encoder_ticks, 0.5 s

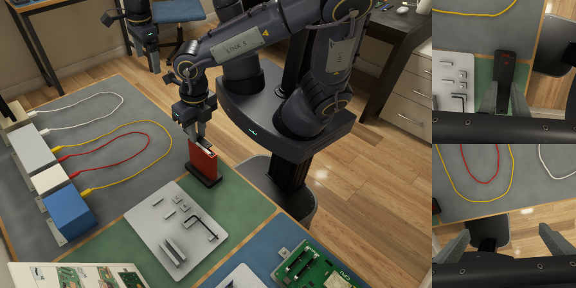R joints -3 9 10 103 -22 74 21, 395 -207 237, 0 0 -100, 0 -100 0, 110. L joints -17 26 11 107 -27 60 -37, 400 77 151, 0 0 -100, -99 -16 0, 20. Torso joints 501. Base. Camera 671 565 699, -39 -57 -72, -82 57 -1
2012,2150,2165,3222,1799,2891,2283,110,1851,2349,2177,3265,1742,2727,1629,20,501,0,0,2048

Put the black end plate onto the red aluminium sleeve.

2012,2149,2165,3223,1799,2891,2283,110,1869,2344,2169,3289,1735,2702,1616,0,501,0,0,2048
